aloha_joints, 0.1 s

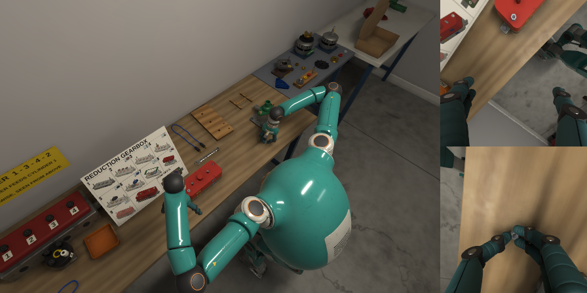R joints 107 93 -85 138 -91 73 -128, 372 -251 18, 5 2 -100, 95 31 5, 3, tips 0 -12 146, 12 7 147, -12 8 147. L joints 125 127 -74 130 -62 103 -105, 299 404 199, 0 -1 -100, -76 -65 0, 126, tips 0 75 146, 12 -74 147, -12 -73 147. Torso joints 385. Base. Camera -86 577 1195, 42 -41 -81, -68 -73 2
[2.181, 2.210, -1.289, 2.263, -1.078, 1.796, -1.840, 1.00, 0.000, 0.075, 0.146, 0.012, -0.074, 0.147, -0.012, -0.073, 0.147, 1.865, 1.617, -1.488, 2.416, -1.581, 1.267, -2.231, 0.02, 0.000, -0.012, 0.146, 0.012, 0.007, 0.147, -0.012, 0.008, 0.147, 0.385, 0.000, 0.000, 0.000]

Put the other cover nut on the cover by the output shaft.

[2.181, 2.209, -1.289, 2.262, -1.078, 1.797, -1.839, 0.96, 0.000, 0.067, 0.146, 0.012, -0.066, 0.147, -0.012, -0.066, 0.147, 1.869, 1.620, -1.483, 2.419, -1.577, 1.268, -2.228, 0.00, 0.000, -0.008, 0.144, 0.012, 0.003, 0.145, -0.012, 0.006, 0.146, 0.385, 0.000, 0.000, 0.000]
